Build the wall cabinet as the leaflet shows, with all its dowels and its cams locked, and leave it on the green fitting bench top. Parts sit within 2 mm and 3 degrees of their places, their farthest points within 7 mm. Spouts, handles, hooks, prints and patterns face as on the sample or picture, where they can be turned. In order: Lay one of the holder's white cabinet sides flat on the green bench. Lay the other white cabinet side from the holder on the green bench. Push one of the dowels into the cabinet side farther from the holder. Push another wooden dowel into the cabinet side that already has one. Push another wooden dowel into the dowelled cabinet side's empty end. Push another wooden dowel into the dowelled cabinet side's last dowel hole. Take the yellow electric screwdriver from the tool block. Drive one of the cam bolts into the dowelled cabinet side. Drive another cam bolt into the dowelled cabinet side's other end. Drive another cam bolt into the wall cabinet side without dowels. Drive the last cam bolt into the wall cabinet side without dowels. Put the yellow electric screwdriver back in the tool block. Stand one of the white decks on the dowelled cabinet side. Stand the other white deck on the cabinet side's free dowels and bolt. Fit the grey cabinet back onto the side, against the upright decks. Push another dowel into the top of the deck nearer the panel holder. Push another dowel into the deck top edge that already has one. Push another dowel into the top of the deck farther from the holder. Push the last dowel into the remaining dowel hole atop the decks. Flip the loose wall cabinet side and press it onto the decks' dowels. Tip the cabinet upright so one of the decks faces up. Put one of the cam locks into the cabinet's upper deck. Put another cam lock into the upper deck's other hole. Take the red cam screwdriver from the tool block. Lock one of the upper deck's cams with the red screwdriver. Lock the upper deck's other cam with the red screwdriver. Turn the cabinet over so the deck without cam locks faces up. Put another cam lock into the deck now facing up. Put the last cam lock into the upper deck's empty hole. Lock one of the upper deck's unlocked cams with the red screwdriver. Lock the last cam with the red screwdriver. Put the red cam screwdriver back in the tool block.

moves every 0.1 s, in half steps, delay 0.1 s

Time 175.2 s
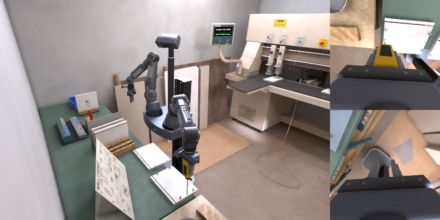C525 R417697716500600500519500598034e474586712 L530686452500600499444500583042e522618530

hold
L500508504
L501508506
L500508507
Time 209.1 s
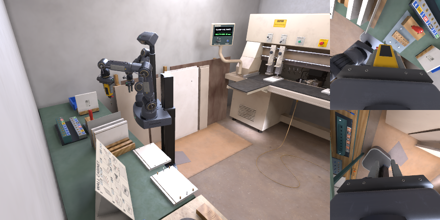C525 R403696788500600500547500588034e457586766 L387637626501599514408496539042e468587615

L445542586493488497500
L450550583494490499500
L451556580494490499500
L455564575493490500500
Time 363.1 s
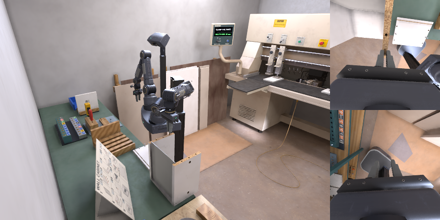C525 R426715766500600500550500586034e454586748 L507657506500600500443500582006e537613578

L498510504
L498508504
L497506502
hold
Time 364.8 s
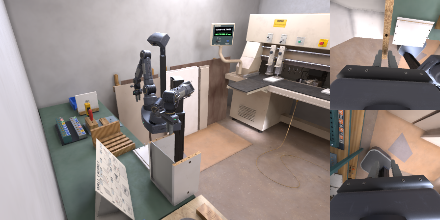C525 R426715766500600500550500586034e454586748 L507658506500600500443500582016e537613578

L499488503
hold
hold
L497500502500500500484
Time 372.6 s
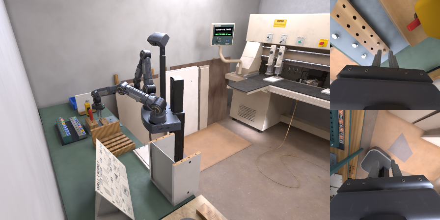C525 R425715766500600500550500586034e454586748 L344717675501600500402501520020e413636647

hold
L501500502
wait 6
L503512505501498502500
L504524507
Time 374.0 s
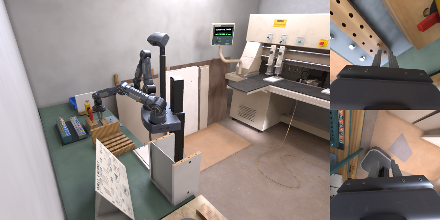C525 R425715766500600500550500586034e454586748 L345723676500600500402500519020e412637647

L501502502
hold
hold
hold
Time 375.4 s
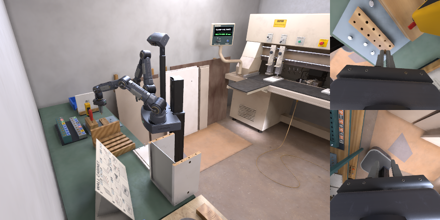C525 R425715766500600500550500586034e454586748 L351704672499600500404499528006e418622644

L566452428499520498500
L561458424499518498500
L558458419499518498500
L553460419499518498500e553452429
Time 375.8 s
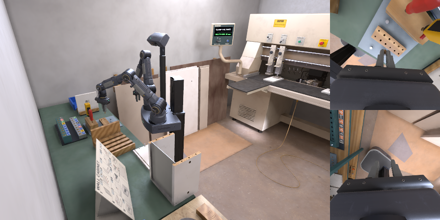C525 R425715766500600500550500586034e454586748 L365694655499600500409499542006e430604631

L551460416499516498500
L550462414499514498500
L549462413500514500500
L548462411500514500500
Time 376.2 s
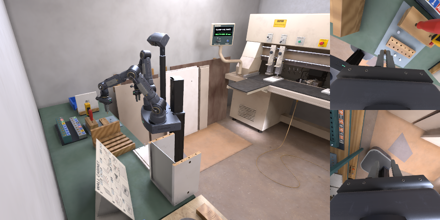C525 R425715766500600500550500586034e454586747 L376685637500600500415499552006e442595617

L546462412499514498500
L545464410499514498500
L544466411497512499500
L544466409497512499500
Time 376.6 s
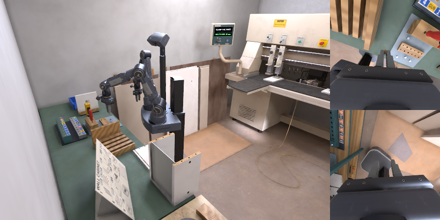C525 R425715766500600500550500586034e454586747 L385677617500600500421499561006e455589605

L544466411500512500500
L543466410500514500500
L541466411499514498500
L541466411499512498500
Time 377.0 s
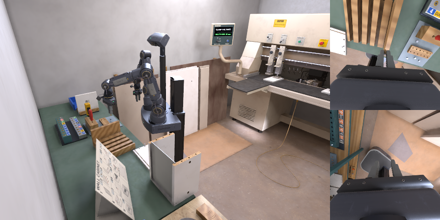C525 R426715766500600500550500586034e454586748 L395670597499600500427499569006e468587597

L542466408500512500500
L542466408500512500500
L540468409497512499500
L539468407497514499500
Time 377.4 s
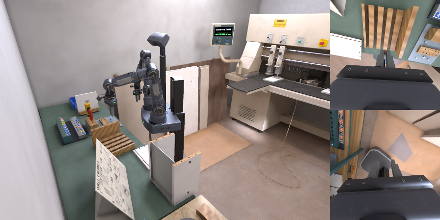C525 R426715766500600500550500586034e454586748 L404663576499600501434499575006e477587594

L539468407500514500500
L539468407500514500500
L540468409497514499500
L539468407497514499500
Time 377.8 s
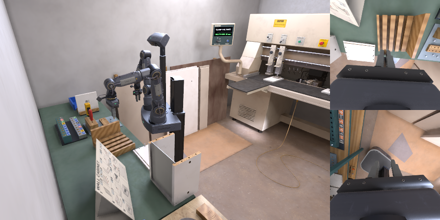C525 R426715766500600500550500586034e454586748 L412656555499600501442499581006e481587592

L537468408500516500500
L537468408500518500500
L541468406499518498500
L540468409497518499500
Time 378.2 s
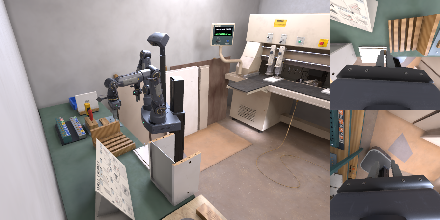C525 R425715766500600500550500586034e454586748 L420649535499600501452499588006e479588589

L538468410498522501500
L536472418500524500500
L528478435499522498500
L520484457497516499500
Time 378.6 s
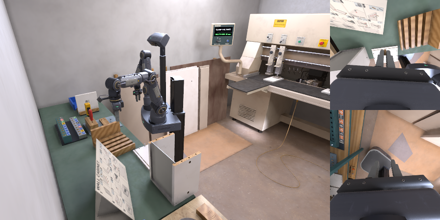C525 R425715766500600500550500586034e454586748 L428642516500600501467499594006e472593582

L510492482498510501500
L502496496500504500500
L499500503
hold
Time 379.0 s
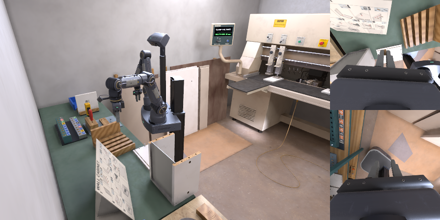C525 R426715766500600500550500586034e454586748 L430641511500600500473500596006e470595578

hold
hold
B498504503
B492514511
B483527523
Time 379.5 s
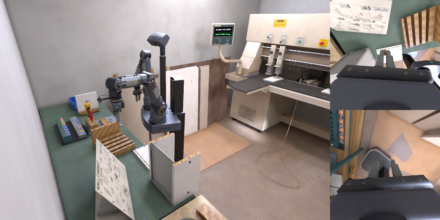C525 R425715765500600500550500587034e454586747 L430641511500600500472500596006e470595578

B475538532
B471544538
B471545539
B475540534
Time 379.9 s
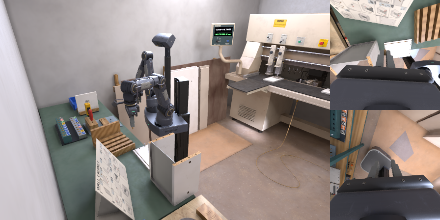C525 R431715747500600500542500591034e461586732 L459641494500600500464500593006e492596565

B481531526
B489517515
B497509508
B504515511
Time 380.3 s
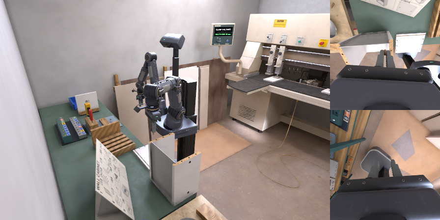C525 R438715732500600500535500594034e468587720 L485641482499600500457499590006e512595555

B508529521
B511543531
B512552537
B512554538
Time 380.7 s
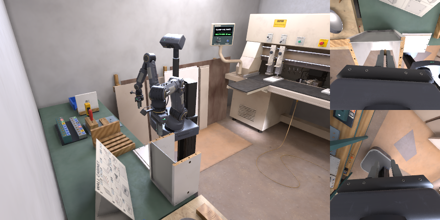C525 R435715717500600500530500596034e467586705 L496641470500600500452500588006e520596543

B511548534
B509537527
B506523518
hold
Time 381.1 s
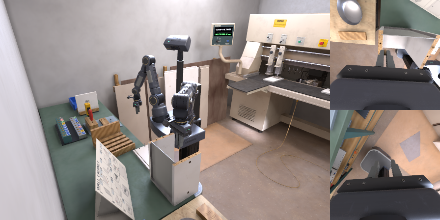C525 R434715687500600500520500598034e466587679 L520641448500600500443500582006e536595524

hold
hold
hold
hold
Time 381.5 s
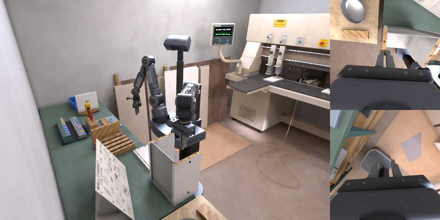C525 R433715685500600500519500598034e466586677 L522641447500600500442500582006e538595522

hold
hold
L498520501
L493542497
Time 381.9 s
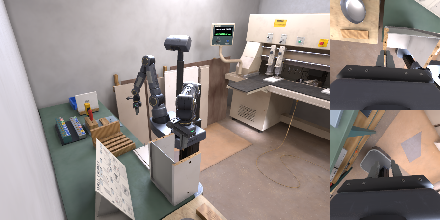C525 R433715684500600500518500598034e466586676 L522641446500600500442500582006e537596522

L494548499
L497542499
L501524502
L501508502
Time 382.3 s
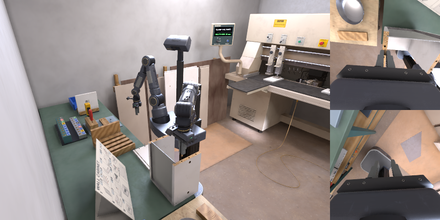C525 R433715684500600500519500598034e466586677 L521651445500600500442500582006e537596522

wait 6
L502498503
L502496503
hold
hold
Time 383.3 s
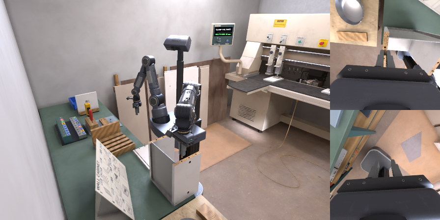C525 R433715684500600500519500598034e466586677 L521652445500600500442500582006e538596522

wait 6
L501500502
L501506502
L501510502
L501510502
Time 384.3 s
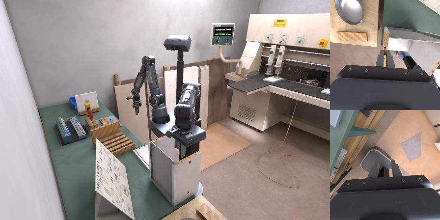C525 R433715684500600500519500598034e466586677 L521653445500600500442500582006e538596522

L501510502
L501510502
L501508502
L502508503
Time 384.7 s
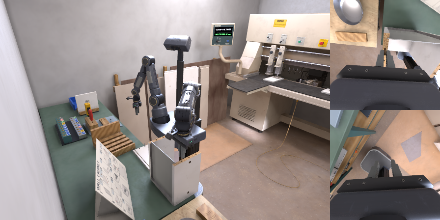C525 R433715684500600500519500598034e466586677 L521655445500600500442500582006e538596522

L502510503
L501510502
L501510502
L502510503
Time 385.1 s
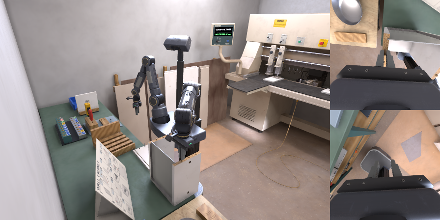C525 R433715684500600500519500598034e466586677 L521658445500600500442500582006e538596522

L502508503
hold
hold
L501506502
L501508502500500500510
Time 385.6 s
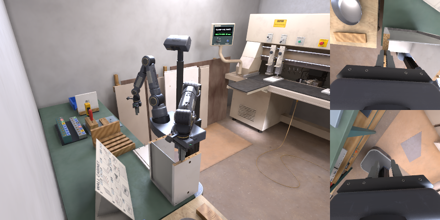C525 R433715684500600500519500598034e466586677 L521659445500600500442500582006e538596522

hold
hold
hold
hold
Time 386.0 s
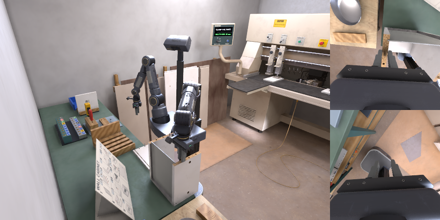C525 R433715684500600500519500598034e466586677 L520660445500600500442500582016e538596522

L504488502
L504480502
L502476503
L499478503
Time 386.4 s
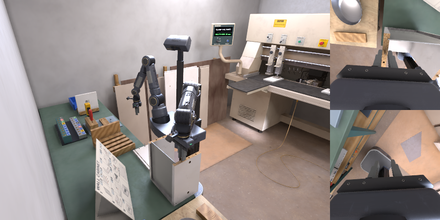C525 R433715684500600500519500598034e466586677 L521658445500600500442500582016e538596522

L501486502
L501494502
hold
L501498502500500500484
hold
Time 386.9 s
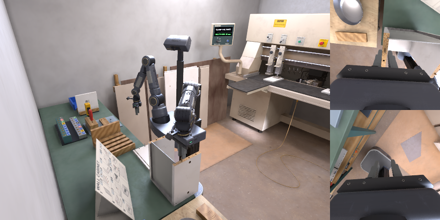C525 R433715684500600500519500598034e466586677 L521655445500600500442500582016e538596522

hold
hold
hold
hold
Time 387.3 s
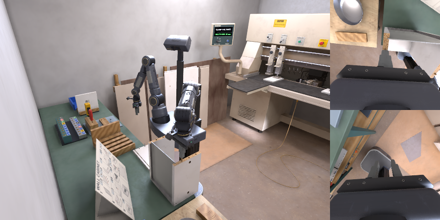C525 R433715684500600500519500598034e466586677 L521655445500600500442500582000e538596522

L502500503
L502508503
L502516503
L501520502
L501524502
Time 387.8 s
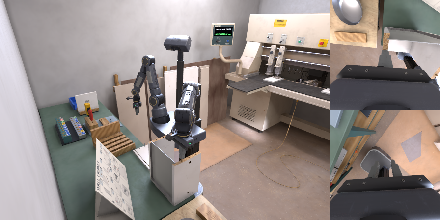C525 R433715684500600500519500598034e466586677 L521657445500600500442500582000e538596522

L501530502
L501530502
L501524502
hold
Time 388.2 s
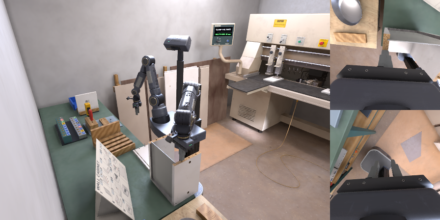C525 R433715685500600500519500598034e466586677 L521660445500600499442501582000e538596522

hold
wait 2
L501500502
L500480504502500499520
L487464520
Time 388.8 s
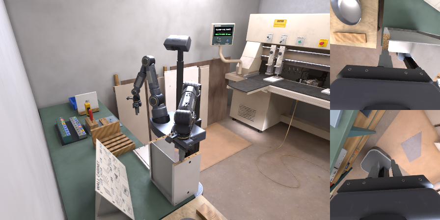C525 R433715684500600500519500598034e466586677 L521659445500600500442500582000e538596522

L471458540500498500500
L453464560500494500500
L438470574500494500500
L433478582500494500500
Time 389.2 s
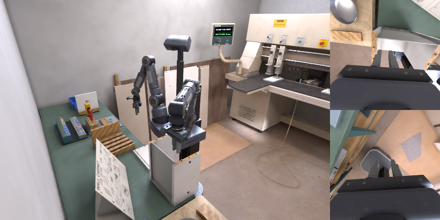C525 R433715684500600500519500598034e467586676 L512652455500600499440501580020e539592527

L432488583500494500500
L430494584501494502500
L430500584503496501500
L428504585502496499500
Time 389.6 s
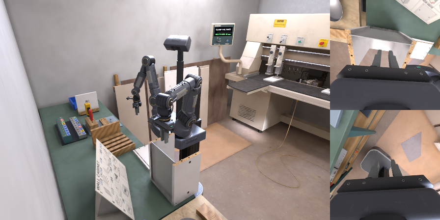C525 R433715684500600500519500598034e466586676 L497650472500600499437500577020e543588536

L427508583500496500500
L429510582501494502500
L429514582
L432516580500496500500
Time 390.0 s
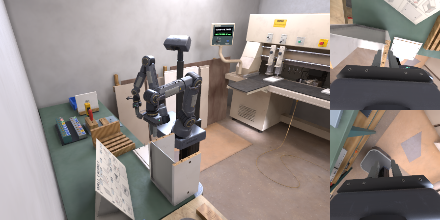C525 R433715684500600500519500598034e466586677 L482652490500600500434500575020e543587539

L429518582500496500500
L428520581501496502500
L430522577501496502500
L429524579500496500500
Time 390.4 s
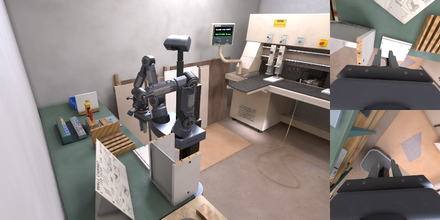C525 R433715684500600500519500598034e466586677 L466656507500600500432500573020e538587539

L431524578500496500500
L432526576501496502500
L428528578501496502500
L430530577501496502500
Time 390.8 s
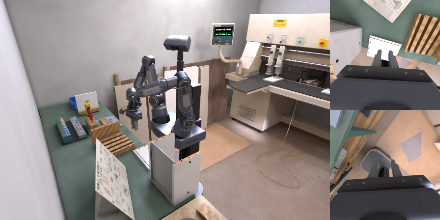C525 R433715684500600500519500598034e466586677 L452661522501600500430501571020e527587540

L429530575501496502500
L429530575
L430532572500496500500
L430536572
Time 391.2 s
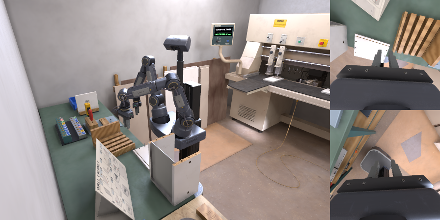C525 R433715684500600500519500598034e466586676 L434669540501600500428500569020e512590543

L430536570499496503500
L432536568499496503500
L437534565501496502500
L451528550
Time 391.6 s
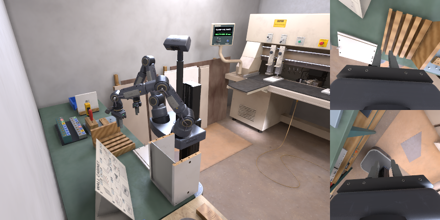C525 R433715685500600500519500598034e467586676 L419677556500600500425501567020e496596550

L466518533500498500500
L485508517
hold
hold
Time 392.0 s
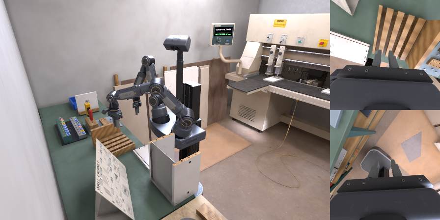C525 R433715685500600500519500598034e467586676 L412680562501600500425501566020e487601554

hold
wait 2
L503498498
L504498495
hold
